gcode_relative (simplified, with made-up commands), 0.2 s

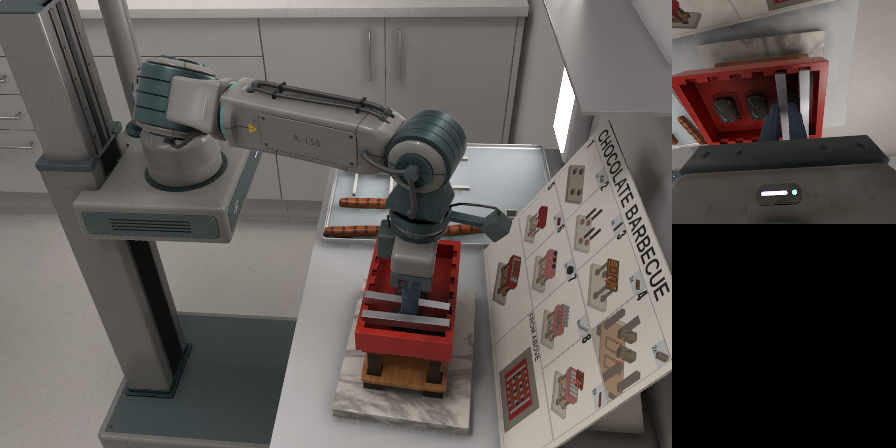R 518 -451 1035, -5 0 -100, -9 -100 0, 11. Base. Camera 521 -1031 1637, -12 76 -63, 99 12 -5

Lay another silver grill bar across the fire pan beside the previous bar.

G91 G1 X-0.2 Y0.1 Z2.8 A0.0 B0.0 C0.0 S0.0
